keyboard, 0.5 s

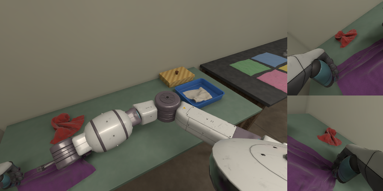R -369 680 339, 0 100 0, -39 0 92, 0, tips 22 53 150, 30 70 154, 6 68 152. L -624 681 222, 0 100 0, 39 0 -92, 0, tips 23 -53 151, 30 -69 154, 7 -66 152. Base. Camera 773, -4 65 76, 100 5 0

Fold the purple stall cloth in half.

R> d1 r58 w10 q1 thumb 0 1 0 index 0 -2 0 middle 0 -1 0 L> r58 w8 thumb 0 -2 0 index 0 1 -1 middle 0 1 0
